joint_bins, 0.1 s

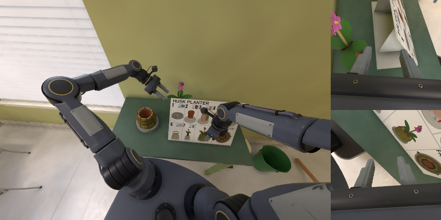R joints -31 20 -9 119 -18 51 -34, 357 -105 182, 0 3 -100, 93 -36 -1, 40. L joints 57 40 64 90 -5 66 -84, 488 195 265, 7 -77 -63, -100 -9 1, 50. Torso joints 530. Base. Camera 42 27 736, 57 21 -80, 35 -94 0

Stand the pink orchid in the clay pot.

132 128 127 126 128 128 123 93 115 139 121 111 123 132 129 115 128 128 128 128
